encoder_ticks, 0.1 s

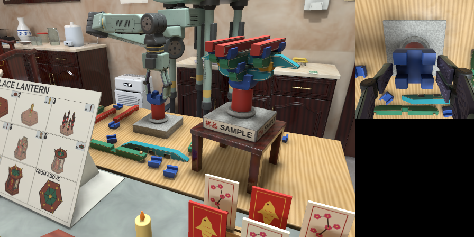R joints 24 107 -79 123 -70 90 -102, 524 251 150, 0 0 -100, -36 93 0, 68. Torso joints 615. Base. Camera 1069 962 421, -62 -68 -39, -73 68 -2
2326,3267,1149,3443,1253,3069,893,68,615,0,0,2048

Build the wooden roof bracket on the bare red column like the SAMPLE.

2328,3292,1178,3425,1289,3085,934,68,615,0,0,2048
